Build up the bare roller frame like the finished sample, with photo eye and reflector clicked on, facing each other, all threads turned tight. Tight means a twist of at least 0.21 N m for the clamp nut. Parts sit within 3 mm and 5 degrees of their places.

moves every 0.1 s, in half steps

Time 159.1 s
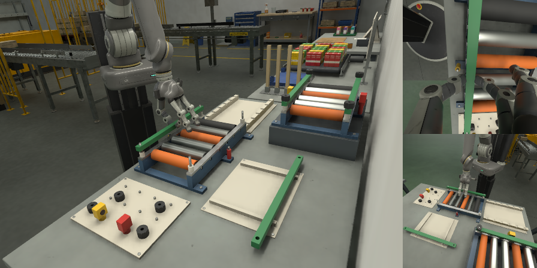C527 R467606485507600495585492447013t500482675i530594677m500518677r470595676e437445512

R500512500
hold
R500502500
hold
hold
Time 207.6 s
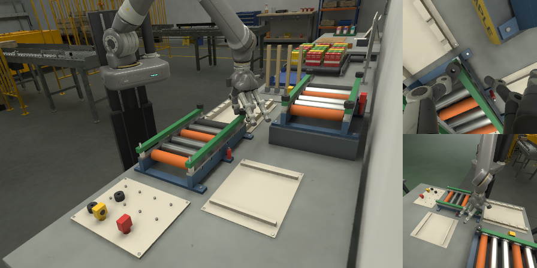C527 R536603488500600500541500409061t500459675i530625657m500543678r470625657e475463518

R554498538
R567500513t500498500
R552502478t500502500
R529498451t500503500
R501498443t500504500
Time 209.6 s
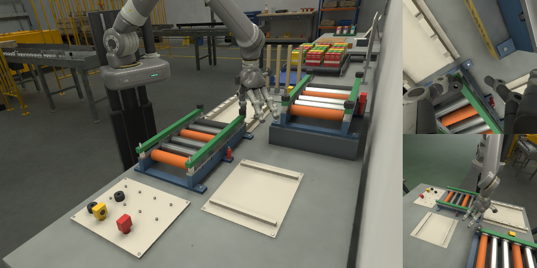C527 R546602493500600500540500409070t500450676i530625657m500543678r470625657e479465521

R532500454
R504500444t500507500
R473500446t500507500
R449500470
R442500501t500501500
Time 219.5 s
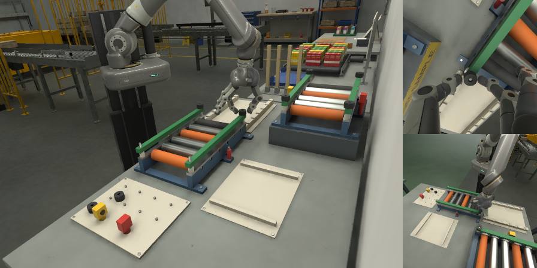C527 R538602499494600500400494502034t500470675i530610668m500528678r470608669e485467545

R498488501t500498501i500517489r500515490
R498470501i500510492r500510493
R489462491i500507494r500508494
R469470474r500506495
R449484457
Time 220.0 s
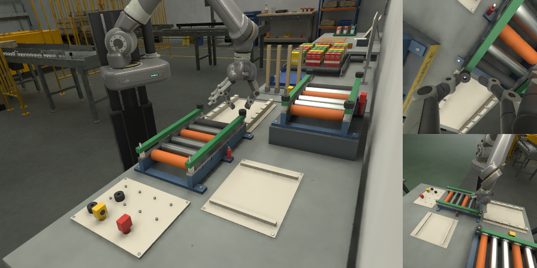C527 R534595495494600500400494502037t500469676i530624658m500529678r470623659e481463545

R433496441
R423504434500498500500i500501499
R418504433500496500500r500501499
R418504433500494500500
R418504433500494500500
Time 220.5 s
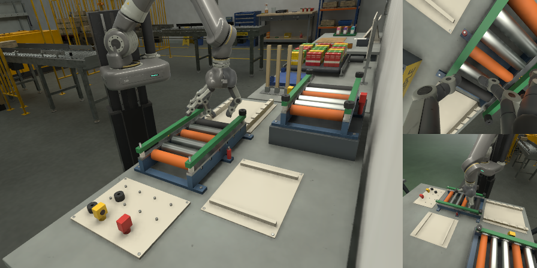C527 R515596480495600500400495499037t500469676i530625657m500529678r470624657e474458535

R418504433501494502500
R420504431501494502500
R420504431498492501500
R418504433498492501500
R418504433500492500500
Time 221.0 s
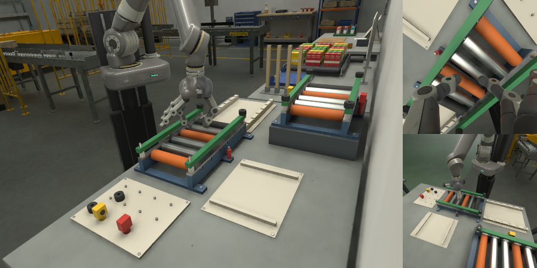C527 R490597459495600499401495491037t500469676i530625657m500529678r470625657e468456523

R420504433500494500500
R420504431500494500500
R418504433498492501500
R418504433498492501500
R420504433501494502500
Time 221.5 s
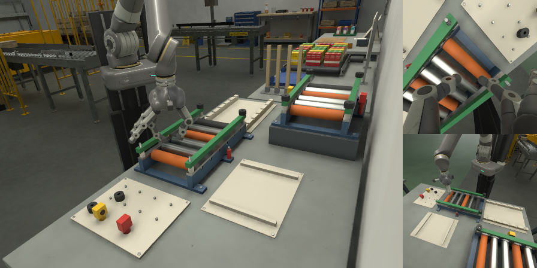C527 R467599441495600499401495484037t500469676i530625657m500529678r470625657e460456509

R420504431501494502500
R420504431498492501500
R418504433498492501500
R419504435500494500500
R420504433500494500500
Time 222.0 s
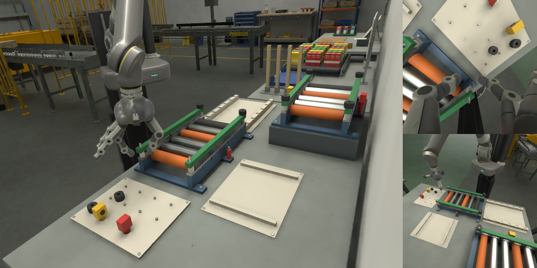C527 R445600423495600500403495477037t500469676i530625657m500529678r470625657e452460495

R420506431498492501500
R420508433498492501500
R421512435498494501500
R421520435498494501500
R423532436e452540442
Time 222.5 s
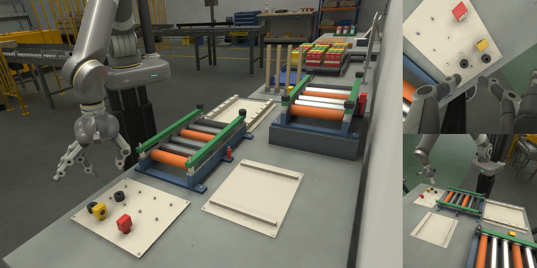C527 R423604405494600499405494470037t500469676i530625657m500529678r470625657e442468480

R434546443499498498500e457548442
R446562454e469554447
R464564471e479548458
R483552486496500501500e490534474
R496534495
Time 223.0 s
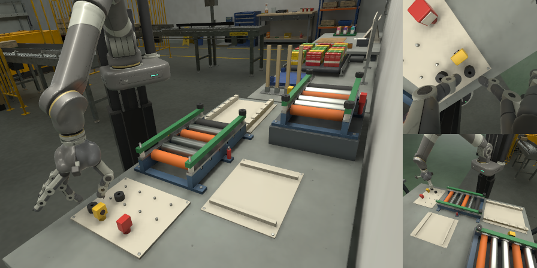C527 R412619396495600499405495469037t500469676i530625657m500529678r470625657e433481467

R500514500498500501500
hold
hold
R501516497
R501532496
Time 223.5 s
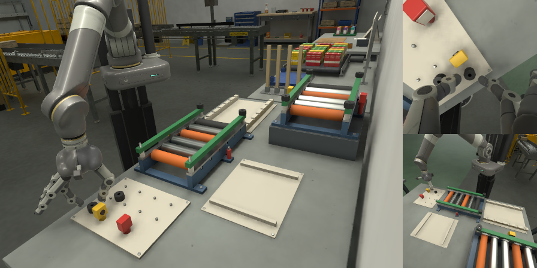C527 R412622395495600499405494469037t500469676i530625657m500529678r470625657e433483466

R499534498
R500526500
R500514500
hold
hold
Rt500499500
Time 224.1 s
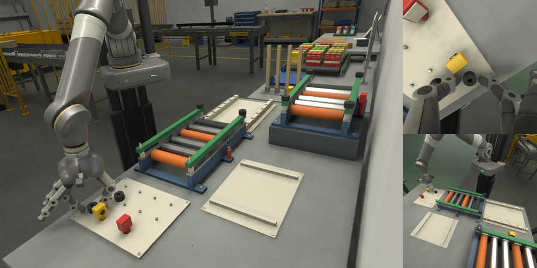C527 R412627395495600498405495469037t500469676i530625657m500529678r470625657e433487463

Rt500504500m500497500
Rt500505500m500491500
hold
Rt500505500m500496500
Rt500501500
Rt500509497i500497503m500488495r500497503
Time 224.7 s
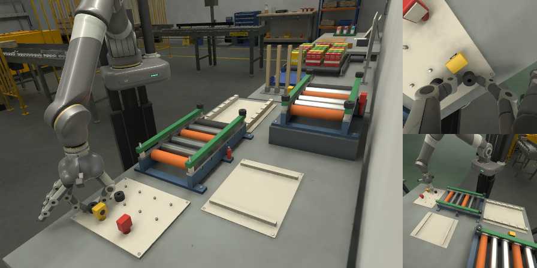C527 R412627395495600498405495469027t500473676i530625657m500523678r470625657e433487463

Rt500516494i500493506m500475490r500494505
Rt500523491i500493506m500466484r500493506
R500496500i500492506m500468485r500492506
R500480500i500492506r500492506
R503462503i500492506r500492506
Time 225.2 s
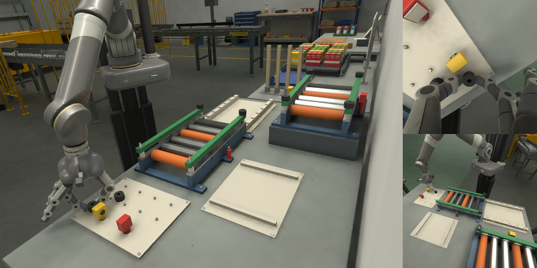C527 R412625395495600498405494469022t500475675i530615664m500520677r470615664e433486464

R509446516500498500500i500492505r500492505
R518436530500494500500i500492505r500492505
R528436550500488500500i500492505r500492505
R536442568500480500500i500492505r500492505
R541448577502474499500i500492505r500492505
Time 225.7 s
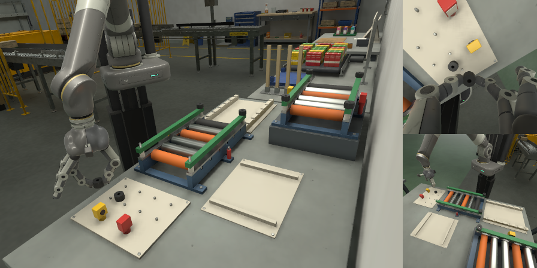C527 R418609406495600497408494461022t500475675i530604672m500520677r470604672e436470476

R544452581503472501500i500494503r500492504
R546456580503472501500
R546458582502470499500
R545460582502470499500i500498501m500469486r500497501
R545462582503472501500
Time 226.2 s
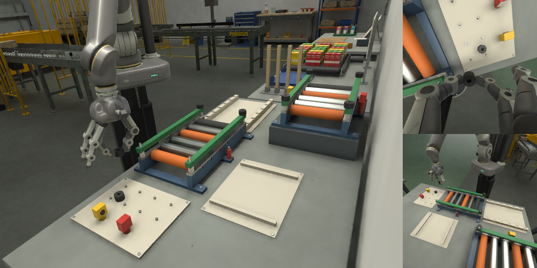C527 R430597428496600495422494437022t500475675i530597675m500520677r470596676e436453496

R546464580503478501500
R542466573503484501500
R530474556502492499500
R520484536
R510492518
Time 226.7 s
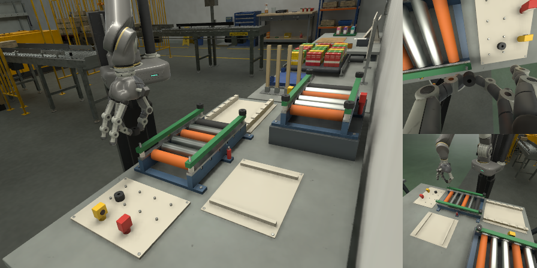C527 R440589445496600495431494428022t500475675i530596676m500520677r470594676e435445511

hold
hold
hold
hold
hold
hold
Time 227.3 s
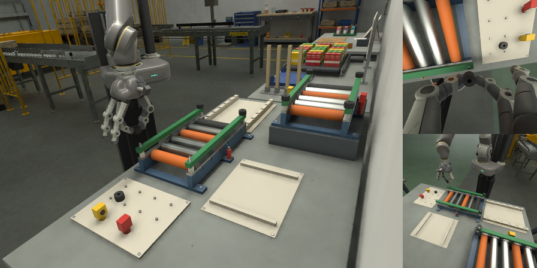C527 R440589445496600496431494428022t500475675i530596676m500520677r470594676e435445512

R500502500
hold
R500500500
hold
R499502498
R503514497
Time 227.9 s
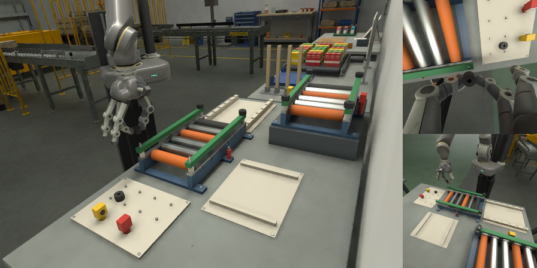C527 R441590445496600496431494428022t500475675i530596676m500520677r470594676e435445512

R505528494
R505536494
R503536495
R501530497
R500524500
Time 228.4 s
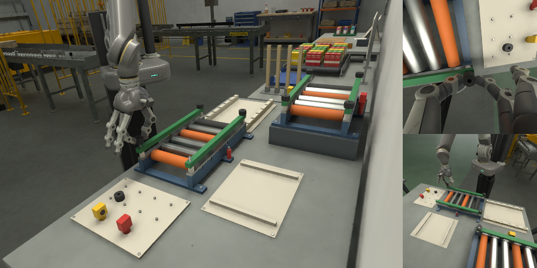C527 R441599444496600496431495428022t500475675i530596676m500520677r470594676e439449505

R500520500
R500516500500508500500
R500510500500546500500
R501502502499586498500
R499502503500606500500
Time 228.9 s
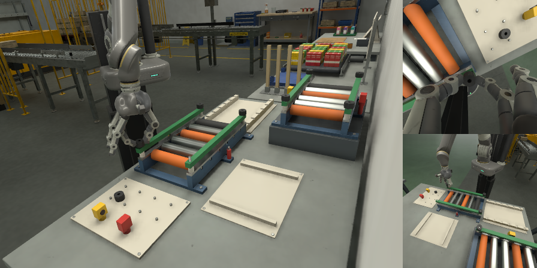C527 R441601444496600498407495465022t500475675i530596676m500520677r470594676e444451503

R498502501500610500500
R499502503500608500500
R499502503500600500500
R501502502501564502500
hold
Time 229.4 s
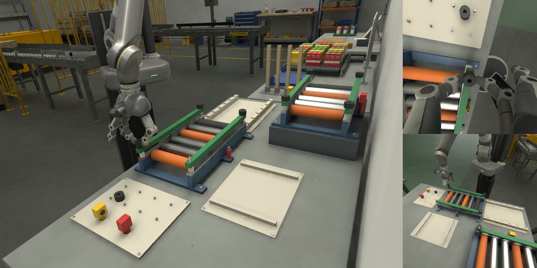C527 R441601444495600502410495543022t500475675i530596676m500521677r470594676e455455504

R498500501500502500500
hold
R501502502t500516494i500499500m500476490
R499502503498498494500t500506498m500491497
R499504503497492490500t500499500i500501500m500501500
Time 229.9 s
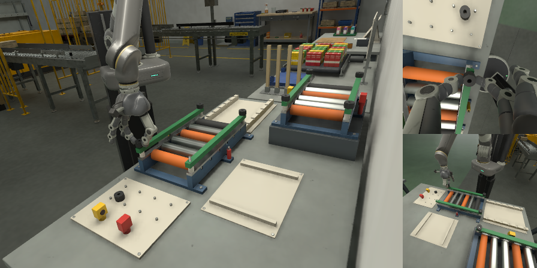C527 R441601444498600501409498542023t500474675i530595676m500521677r470594676e453455504

R499504503498454492500t500498500i500501500m500502500
R500502500499412498500t500497500m500503500
R500500500500392500500t500496500m500504500
R499500498502390499500t500487500i500514492m500514500r500514492
R499500498502392499500t500482500i500521487m500521500r500520489
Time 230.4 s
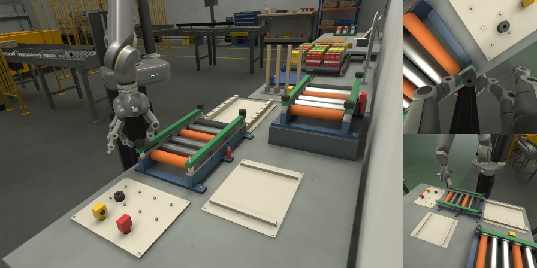C527 R441602444499600500409500458040t500466675i530602673m500530677r470600673e443452501

R498498494499400498500t500485501i500520487m500517501r500522487
R484500484499438498500t500491500i500514490r500514491
R474504470i500510492r500512491
R489504457500498500500i500507494r500508493
R504500453r500506495
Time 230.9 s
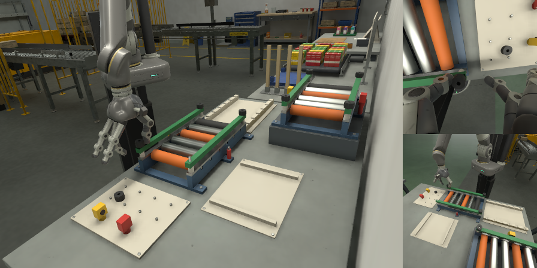C527 R439602437500600500432500427070t500450676i530623659m500544678r470622659e437453496

R492500448i500503498
R470500451t500505500
R448500474500502500500t500507500
R437500505t500508500
R451500538
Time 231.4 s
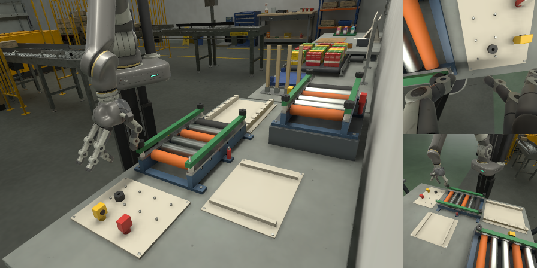C527 R430602430500600500431500428064t500456676i530623658m500544678r470624657e434455491

R478500557i500502498
R510500553t500499500
R536500541t500497500
R550500518t500495501
R555500493t500493501
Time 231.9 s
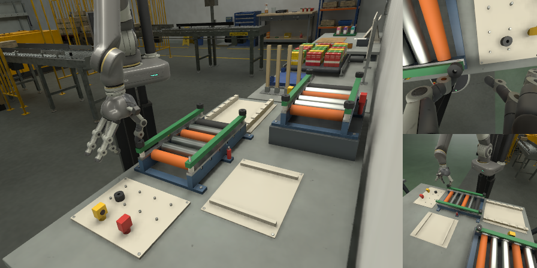C527 R432602442500600500432500427061t500459675i530623659m500544678r470624657e434452497

R549500464
R528500447t500498500
R495500445t500501500
R471498453t500503499
R450500476t500506499
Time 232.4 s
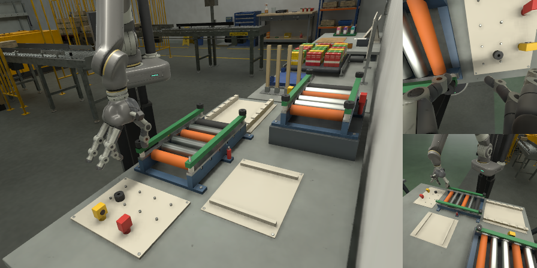C527 R436602430500600500431500428073t500447676i530623659m500544678r470624657e437456492

R435500501t500509499
R445500538t500508499
R467500563t500504500
R509498556
R538500541t500498501
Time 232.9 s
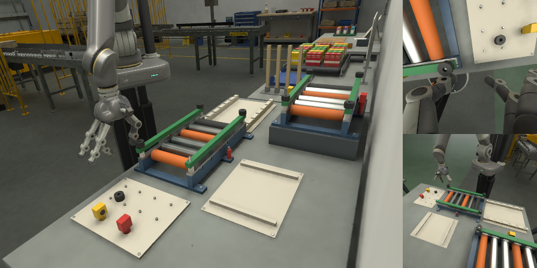C527 R428602439500600500431500428061t500459675i530623659m500544678r470624657e432452496

R549500516t500496501
R552500492t500494501
R549500464t500494501
R529502447t500499500
R495500445
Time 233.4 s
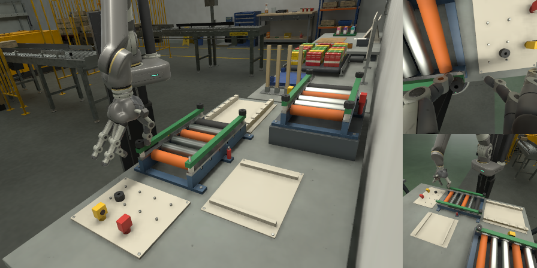C527 R439602436500600500432500427070t500450676i530623659m500544678r470624657e438454495

R469498453t500503499
R448498474t500505499
R435500501t500508499
R444500536t500508499
R467500563t500504500
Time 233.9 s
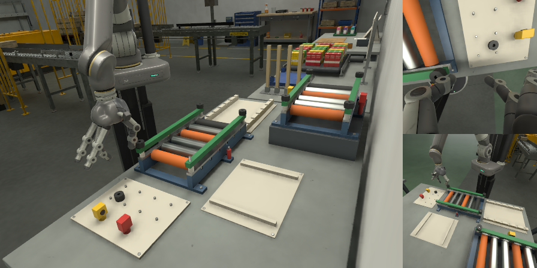C527 R427602434501600500430500428063t500457675i530623659m500544678r470624657e433454492

R510498558
R538500541t500498501
R549502516t500496501
R549502497t500494501
R538500486t500495500
